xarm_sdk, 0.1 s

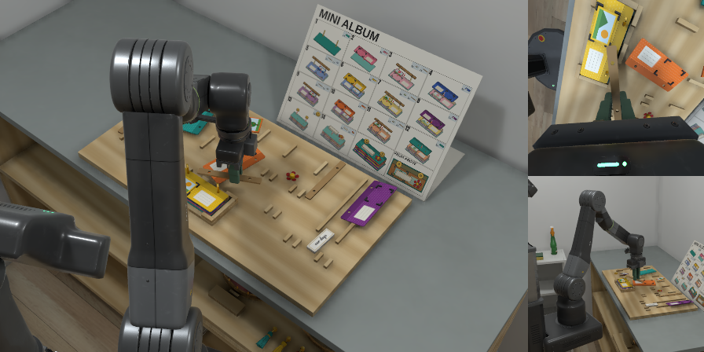R 508 55 96, 1 0 -100, 99 13 1, 14. Camera -380 -340 1145, 63 24 -74, 35 -94 0
arm.set_servo_cartesian([508.3, 55.1, 96.3, 179.7, 0.1, 97.4])
arm.set_gripper_position(109)

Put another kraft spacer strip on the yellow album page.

arm.set_servo_cartesian([501.2, 103.3, 95.8, 179.7, -0.4, 77.9])
arm.set_gripper_position(70)
